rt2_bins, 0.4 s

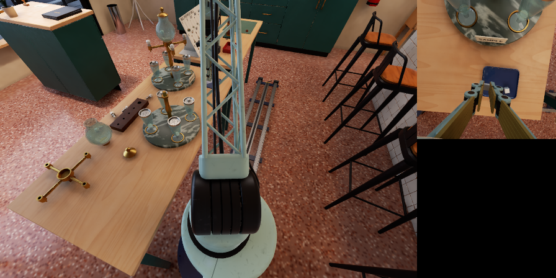R 401 -839 81, 1 -1 -100, -3 -100 1, 15. Base. Camera 9 140 727, 24 -58 -78, -93 -38 0

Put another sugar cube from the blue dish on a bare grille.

0 172 184 170 128 128 104 241 128 128 128
